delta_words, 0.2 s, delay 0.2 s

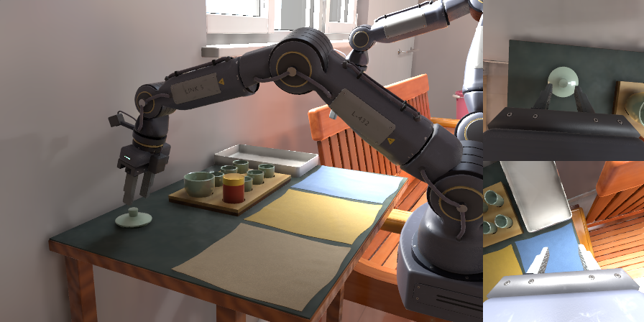R 291 228 1362, -19 97 17, 69 1 72, 58. L -227 342 962, -27 95 14, 48 0 87, 43. Base. Camera 411, 0 27 96, 100 0 0

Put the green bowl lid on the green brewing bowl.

R right 0 L left 7 down 25 away 4 tipaway 0 close 3
